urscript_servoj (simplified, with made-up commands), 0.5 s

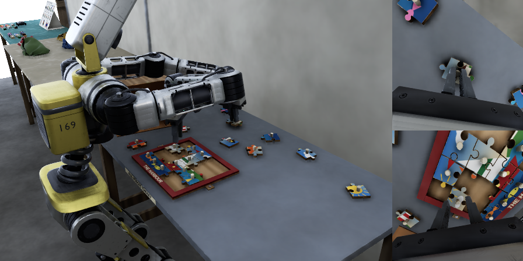R joints 95 14 -103 111 -88 76 -34, 324 15 866, -2 3 -100, -75 -66 0, 34. L joints 86 2 -102 40 83 -72 -118, 632 76 834, 24 9 -97, 36 -93 0, 10. Torso joints 360. Base. Camera -243 -1065 1486, 46 77 -44, 85 -53 -4
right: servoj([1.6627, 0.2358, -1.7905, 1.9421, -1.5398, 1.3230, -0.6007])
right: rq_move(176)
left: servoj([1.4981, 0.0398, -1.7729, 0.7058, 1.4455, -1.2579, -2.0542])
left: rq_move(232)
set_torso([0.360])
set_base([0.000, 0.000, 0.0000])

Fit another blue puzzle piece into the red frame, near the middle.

right: servoj([1.6643, 0.6802, -1.7797, 1.9689, -1.5008, 1.2763, -0.4485])
left: servoj([1.6142, 0.2218, -1.7621, 1.2881, 1.4457, -1.2577, -2.1884])
left: rq_move(255)
set_torso([0.362])
